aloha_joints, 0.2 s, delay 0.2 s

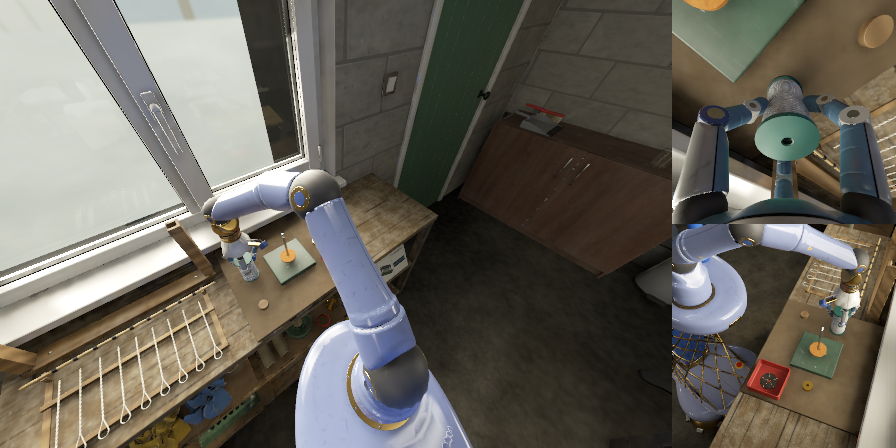R joints -7 50 38 83 -33 59 -73, 520 281 83, -1 0 -100, -59 81 1, 44, tips 0 -28 146, 28 17 146, -26 15 146. Torso joints 519. Base. Camera 16 125 743, 64 -22 -73, -32 -95 0
[-0.127, 0.867, 0.668, 1.451, -0.577, 1.029, -1.272, 0.31, 0.000, -0.028, 0.146, 0.028, 0.017, 0.146, -0.026, 0.015, 0.146, 0.519, 0.000, 0.000, 0.000]

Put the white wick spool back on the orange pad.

[-0.110, 0.808, 0.699, 1.429, -0.541, 1.105, -1.305, 0.20, 0.000, -0.011, 0.140, 0.006, 0.004, 0.137, -0.006, 0.003, 0.137, 0.519, 0.000, 0.000, 0.000]
